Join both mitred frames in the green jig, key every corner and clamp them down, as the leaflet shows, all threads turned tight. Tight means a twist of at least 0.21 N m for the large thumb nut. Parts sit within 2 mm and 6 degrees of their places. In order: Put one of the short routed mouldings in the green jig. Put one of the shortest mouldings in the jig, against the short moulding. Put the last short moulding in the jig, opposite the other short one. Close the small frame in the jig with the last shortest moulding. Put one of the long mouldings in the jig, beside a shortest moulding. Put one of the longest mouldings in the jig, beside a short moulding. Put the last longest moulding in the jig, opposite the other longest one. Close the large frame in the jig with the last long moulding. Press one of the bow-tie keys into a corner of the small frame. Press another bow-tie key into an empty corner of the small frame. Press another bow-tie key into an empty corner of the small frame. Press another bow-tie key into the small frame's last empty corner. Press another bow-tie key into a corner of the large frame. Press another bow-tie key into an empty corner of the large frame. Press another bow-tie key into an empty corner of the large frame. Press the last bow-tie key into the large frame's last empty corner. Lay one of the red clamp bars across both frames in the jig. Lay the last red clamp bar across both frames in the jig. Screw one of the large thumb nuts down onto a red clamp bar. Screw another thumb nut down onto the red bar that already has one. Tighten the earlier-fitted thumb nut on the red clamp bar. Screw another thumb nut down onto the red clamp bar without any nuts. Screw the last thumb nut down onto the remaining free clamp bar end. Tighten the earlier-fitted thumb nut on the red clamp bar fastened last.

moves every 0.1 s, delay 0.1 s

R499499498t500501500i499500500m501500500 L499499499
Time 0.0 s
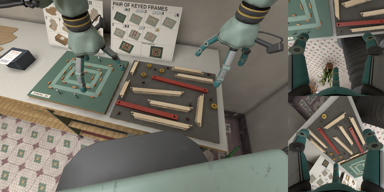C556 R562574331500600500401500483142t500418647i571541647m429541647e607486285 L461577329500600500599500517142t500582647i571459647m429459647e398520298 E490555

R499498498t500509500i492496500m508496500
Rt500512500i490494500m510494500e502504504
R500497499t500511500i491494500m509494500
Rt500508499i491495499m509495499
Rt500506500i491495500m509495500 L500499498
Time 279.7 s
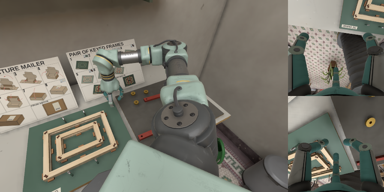C545 R465627373500600500590500457046t500469647i527515647m473516647e537557366 L396582250500600500542500591142t500582647i571459647m429459647e386524180 E435544

R562498527500492500500
R562498527500492500500
R562498527500492500500
R562498527500493500500
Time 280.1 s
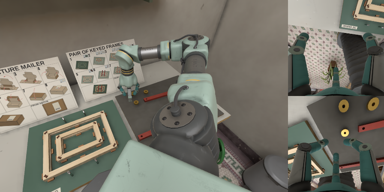C545 R486627383500600499594500465046t500469647i527515647m473516647e553550361 L396582250500600500542500591142t500582647i571459647m429459647e386524180 E435544

R563498527501493500500
R562498527501493500500
R563499527501492500500
R561499527500492500500
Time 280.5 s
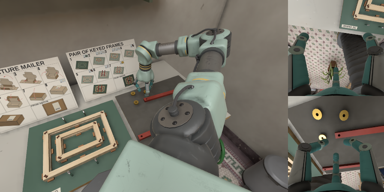C545 R507627393500600500596500474046t500469647i527515647m473516647e564544356 L396582250500600500542500591142t500582647i571459647m429459647e386524180 E435544

R560501526500493500500e516494490
R556504525500493500500
R549510522501494500500
R540516517501495500500
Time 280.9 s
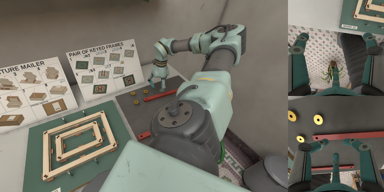C545 R527628402500600499598500482046t500469647i527515647m473516647e569542352 L395582250500600500542500591142t500582647i571459647m429459647e386524180 E435544

R527519511
R516519506500498499500
R507513502
R503507500
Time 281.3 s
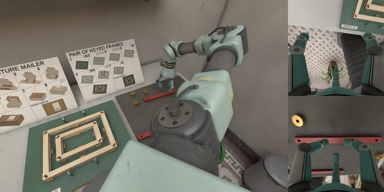C545 R536635406500600499599500486046t500469647i527515647m473516647e568543353 L395582250500600500542500591142t500582647i571459647m429459647e386524180 E435544

hold
hold
hold
hold
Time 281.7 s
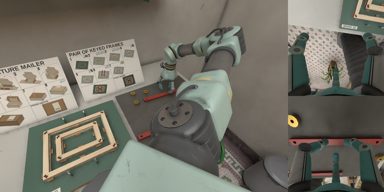C545 R536636406500600499599499486046t500469647i527515647m473516647e568543353 L395582250500600500542500591142t500582647i571459647m429459647e386524180 E435544

hold
hold
R500499498
R499499498
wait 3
R500505499501500501500
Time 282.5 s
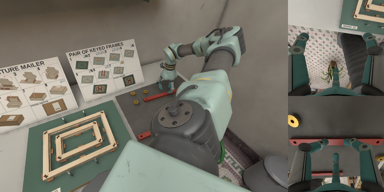C545 R536636406500600499599499486046t500469647i527515647m473516647e568543353 L395582250500600500542500591142t500582647i571459647m429459647e386524180 E435544

R500511500501499501500
R500516500
R500516500
R500514500
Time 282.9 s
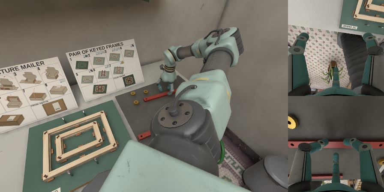C545 R536641407500600500599500487046t500469647i527515647m473516647e566545354 L395582250500600500542500591142t500582647i571459647m429459647e386524180 E435544

R500511499
R501507499
hold
R500501498
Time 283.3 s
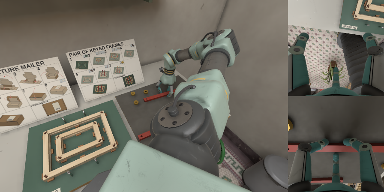C545 R536645407500600500599500487046t500469647i527515647m473516647e565546355 L395582250500600500542500591142t500582647i571459647m429459647e386524180 E435544

hold
hold
hold
Rt500506500i495497500m509495500
hold
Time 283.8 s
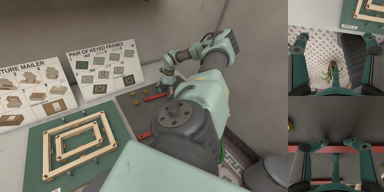C545 R535645407500600500599500487044t500470647i526515647m475515647e565546355 L395582250500600500542500591142t500582647i571459647m429459647e386524180 E435544

Rt500505500
Rt500504500
Rt500505499i497499499m506496498
Rt500506499i496499498m508495497
Rt500506498i495499498m510493496
Ri495499498m512492495
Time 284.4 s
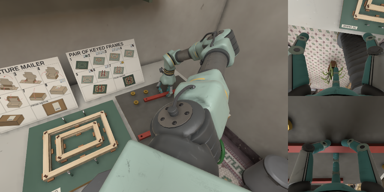C545 R535645407500600500599500487032t500476647i521512646m480512647e565546355 L395582250500600500542500591142t500582647i571459647m429459647e386524180 E435544

Rt500504497m514490494
Ri495500499m515489493
hold
hold
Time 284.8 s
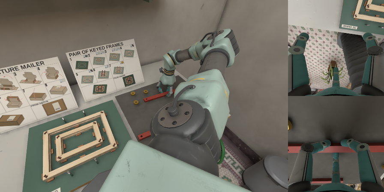C545 R535645407500600500599500487031t500475646i521511646m481511647e565546355 L395582250500600500542500591142t500582647i571459647m429459647e386524180 E435544

hold
R500496499
R500485499t500501501i500503501m502499499
R500472499i500505501m503499498
R500457498t500501502i499506501m505498497
R499449496500501500500t500502501i498506500m508496496e515487489
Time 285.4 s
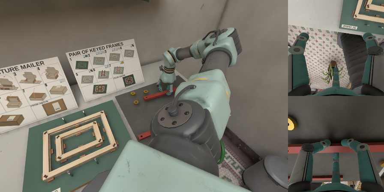C545 R535638407500600500599500487034t500475647i522513647m479512647e567544353 L395582250500600500542500591142t500582647i571459647m429459647e386524180 E435544

R488451488500506500500t500502500m510494495e513488490
R475458478500511500500t500502498i496502499m512493495e509492493
R461472469500517500500
R453483463500520500500
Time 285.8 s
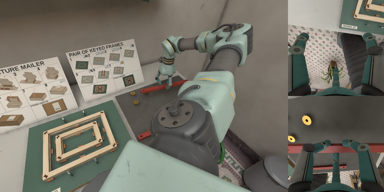C545 R528624401500600501597500477034t500475647i523514647m480512647e571540350 L395582250500600500542500591142t500582647i571459647m429459647e386524180 E435544

R449492459500522500500
R447496457500523500500
R447497456499524500500
R446498456499524501500
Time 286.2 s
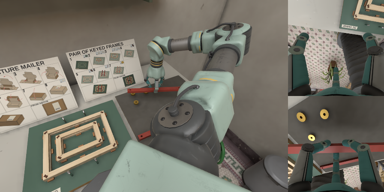C545 R511622388500600501588500452034t500475647i523514647m480512647e568541353 L395582250500600500542500591142t500582647i571459647m429459647e386524180 E435544

R446498456500524501500
R446499456500524501500
R446498456500524500500
R446498457499523500500
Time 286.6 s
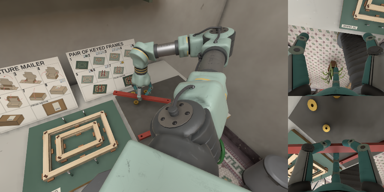C545 R492622373500600501571501429034t500475647i523514647m480512647e559546358 L395582250500600500542500591142t500582647i571459647m429459647e386524180 E435544

R447498457499523500500
R447498457500524501500
R447498456500524501500e444524516
R446498456500524500500
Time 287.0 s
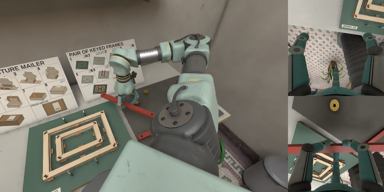C545 R474622359499600500549501413034t500475647i523514647m480512647e544555364 L396582250500600500542500591142t500582647i571459647m429459647e386524180 E435544

R446498456500523500500
R446498456500523500500
R447499457500523500500
R449500458500523500500
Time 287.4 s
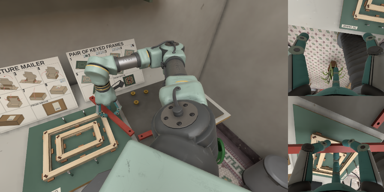C545 R455622344500600500523500403034t500475647i523514647m480512647e522562367 L396582250500600500542500591142t500582647i571459647m429459647e386524180 E435544

R453503461500521501500
R459506466500519501500
R470510474500514501500
R480512483500509500500
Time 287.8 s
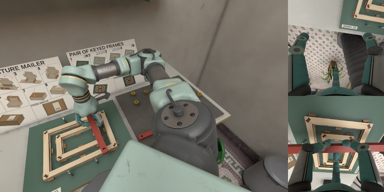C545 R441624333500600500501500400034t500475647i523514647m480512647e503569365 L396582250500600500542500591142t500582647i571459647m429459647e387524180 E435544

R490510491
R496506495500502500500
hold
hold
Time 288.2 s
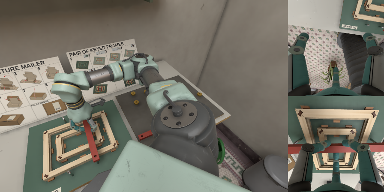C545 R438627331500600500496500400034t500475647i523514647m480512647e500571364 L396581250500600500542500591142t500582647i571459647m429459647e387524180 E435544

hold
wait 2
R500501499500500499500
R499502499499500497500
R499503499499501496500
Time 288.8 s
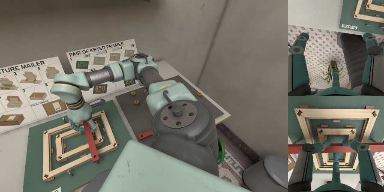C545 R438628331501600500496500400034t500475647i523514647m480512647e499571363 L396581250500600500542500591142t500582647i571459647m429459647e386524180 E435544

R498502499
R499502499500501498500
hold
hold
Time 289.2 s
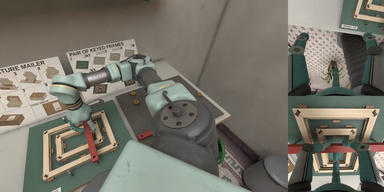C545 R437629331504600499495499400034t500475647i523514647m480512647e498572363 L396582250500600500542500591142t500582647i571459647m429459647e387524180 E435544

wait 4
R501499498500501499500
hold
R501500498
R501500499
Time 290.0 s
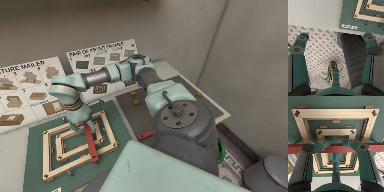C545 R437629331505600499495499400034t500475647i523514647m480512647e497572363 L396581250500600500542500591142t500582647i571459647m429459647e386524180 E435544

R501501499
R501501499
R501501499
R501501499500499500500
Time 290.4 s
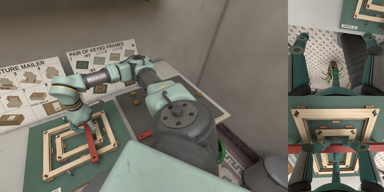C545 R437630331505600499495499400034t500475647i523514647m480512647e497572363 L396581250500600500542500591142t500582647i571459647m429459647e386524180 E435544

R501500498500500500500
R501500498500501500500
R501500498500501500500
R500501499500500500500
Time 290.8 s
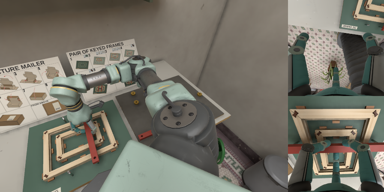C545 R437631331505600499494499400034t500475647i523514647m480512647e497573363 L396581250500600500542500591142t500582647i571459647m429459647e386524180 E435544

R500500499500499500500
hold
hold
hold
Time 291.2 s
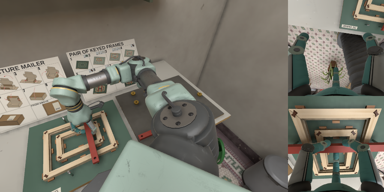C545 R437632331505600499495499400034t500475647i523514647m480512647e497573363 L396581250500600500542500591142t500582647i571459647m429459647e386524180 E435544

hold
R501504498
R501510498
R501514498
R501513499
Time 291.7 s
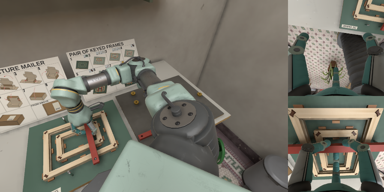C545 R437634331505600499495499400034t500475647i523514647m480512647e497575362 L396581250500600500542500591142t500582647i571459647m429459647e386524180 E435544

R501508499
R501504498
hold
hold
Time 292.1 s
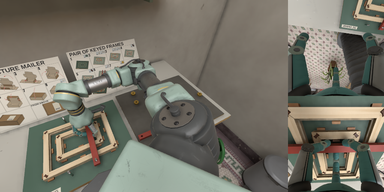C545 R437637331505600499495499400034t500475647i523514647m480512647e498576362 L396581250500600500542500591142t500582647i571459647m429459647e386524180 E435544

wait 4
R502499498
hold
hold
Rt500501500i499498499m503499500
Ri498497499m504498500
Rt500501499i497496498m506497499
Ri497498499
Rt500501500i500501500m502499499
R500497499t500500501i502503501m499501500
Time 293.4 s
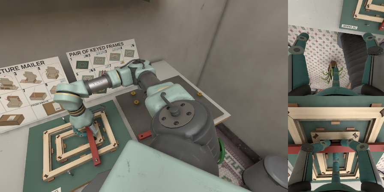C545 R438637330505600499495499400033t500474647i522510646m479511648e498576362 L396581250500600500542500591142t500582647i571459647m429459647e387524180 E435544

R500487499t500498501i503504501m498502500
R500475499t500496500i504504501m497502500
R500468499t500495499i504503500m496502499
R501470499t500496499m495503499
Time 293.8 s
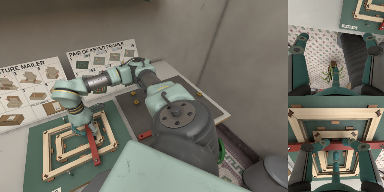C545 R438631330505600499495499400041t500471647i526514647m476514648e497573363 L396581250500600500542500591142t500582647i571459647m429459647e386524180 E435544

R501480499
hold
hold
R500498499t500501500
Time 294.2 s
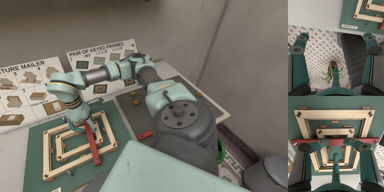C545 R438627331505600499495499400047t500468647i527515647m472516647e497570363 L396581250500600500542500591142t500582647i571459647m429459647e386524180 E435544

Rm501500500
R500498498
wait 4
R500496499 L501497498
R500490499e497490499 L501490498e500492501
R500480499e497481500 L501481498e500483501
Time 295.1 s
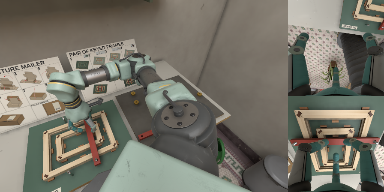C545 R437626330505600499495499400046t500469647i527515647m473516647e497570363 L396581250500600500542500591142t500582647i571459647m429459647e387523180 E435544

R501471498e498473500 L501471499e500475501
R501468498e498471500 L501468499e500472502
R501470498e498472499 L501470499e500473502
R501472499e498473499 L501472498e500474501
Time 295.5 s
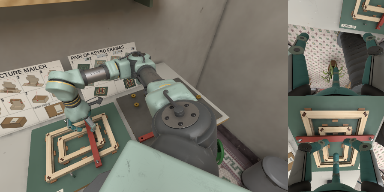C545 R437625330505600499495499400046t500469647i527515647m473516647e497568363 L396580250500600500542500591142t500582647i571459647m429459647e387521180 E435544

R501477499e498477499 L500477498e499477501
R501484499e498483498 L500485498e498484501
hold
hold
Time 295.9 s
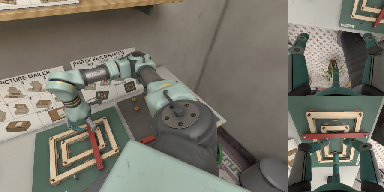C545 R438626330505600499495499400046t500469647i527515647m473516647e497569363 L396581250500600500542500591142t500582647i571459647m429459647e386523180 E435544

hold
hold
hold
hold
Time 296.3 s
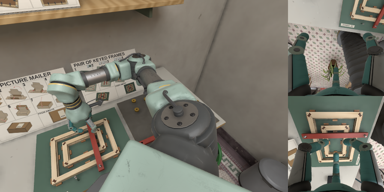C545 R438627330505600499495499400046t500469647i527515647m473516647e497570363 L396582250500600500542500591142t500582647i571459647m429459647e386524180 E435544

R513500500500494500500
R527503503500488501500
R545506506499479501500
R556508508499474502500 L502498499
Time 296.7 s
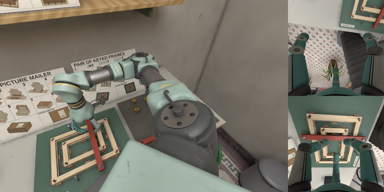C545 R445628332505600499507499400046t500469647i527515647m473516647e505570365 L396582250500600500542500591142t500582647i571459647m429459647e387524180 E435544

R564509509499470501500
R567510509499469501500
R567510509499468501500
R567511509499468501500
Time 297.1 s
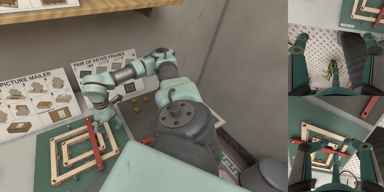C545 R466632335503600500542498409046t500469647i527515647m473516647e527565366 L396582250500600500542500591142t500582647i571459647m429459647e386524180 E435544

R567510509499468501500
R567510509499468501500
R567510509499468501500
R567510509500468501500
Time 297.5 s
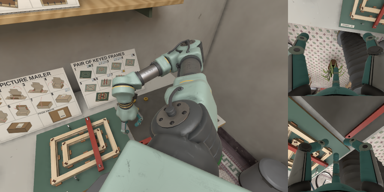C545 R489636339502600499573498431046t500469647i527515647m473516647e550554363 L396582250500600500542500591142t500582647i571459647m429459647e386524180 E435544

R567510509500469501500
R567510509500469501500e547459474
R565512509500470501500e540462474
R561514509500471501500e532469476
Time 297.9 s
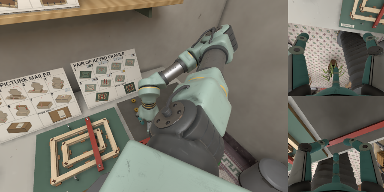C545 R511641342501600500592499462046t500469647i527515647m473516647e566540354 L396582250500600500542500591142t500582647i571459647m429459647e386524180 E435544

R552520507500475501500e517479485
R542524505500480501500e507490493
R527525503500487501500
R515522502500493500500
